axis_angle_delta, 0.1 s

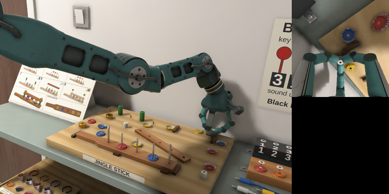R 649 -284 31, 0 0 -100, -48 87 0, 10, tips 0 -14 135, 12 7 135, -11 6 136. Base. Camera -133 -460 414, 82 46 -33, 50 -86 5

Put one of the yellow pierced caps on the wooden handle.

position: -0.2 0.2 0.4; gripper: 0.0; thumb: 0.0 0.4 -0.3; index: -0.7 -0.5 -0.5; middle: 0.7 -0.4 -0.5
base: 0.0 0.0 0.0
